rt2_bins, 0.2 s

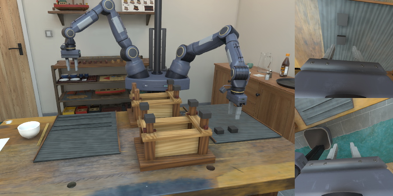R 249 -552 281, 0 0 -100, -1 -100 0, 40. L 554 399 106, -2 1 -100, -98 -20 2, 56. Base. Camera 1590 -26 562, -94 -3 -34, -3 100 0

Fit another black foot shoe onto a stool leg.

0 128 128 128 128 128 128 162 133 132 110 127 126 129 125 128 128 128
